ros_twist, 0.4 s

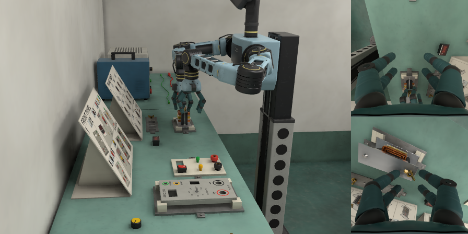R 378 55 111, 0 0 -100, -40 92 0, 36, tips 18 -26 131, 19 26 131, -19 26 131, -19 -26 131. L 363 236 161, 0 0 -100, 100 -1 0, 55, tips 19 36 131, 19 -35 131, -19 -35 131, -19 36 131. Base. Camera 581 1778 635, -9 -95 -31, -100 10 1

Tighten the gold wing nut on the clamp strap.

right_twist: {linear: {x: 0.003, y: 0.002, z: 0.000}, angular: {x: 0.00, y: 0.01, z: 0.06}}
right_gripper: {position: 0.037}
right_thumb: {thumb_x: 0.000, thumb_y: 0.000, thumb_z: 0.000}
right_index: {index_x: 0.000, index_y: 0.000, index_z: 0.000}
right_middle: {middle_x: 0.000, middle_y: 0.000, middle_z: 0.000}
right_ring: {ring_x: 0.000, ring_y: 0.000, ring_z: 0.000}
left_twist: {linear: {x: 0.000, y: 0.000, z: 0.000}, angular: {x: 0.00, y: 0.00, z: 0.00}}
left_gripper: {position: 0.056}
left_thumb: {thumb_x: 0.000, thumb_y: 0.000, thumb_z: 0.000}
left_index: {index_x: 0.000, index_y: 0.000, index_z: 0.000}
left_middle: {middle_x: 0.000, middle_y: 0.000, middle_z: 0.000}
left_ring: {ring_x: 0.000, ring_y: 0.000, ring_z: 0.000}
cmd_vel: {linear: {x: 0.000, y: 0.000}, angular: {z: 0.000}}
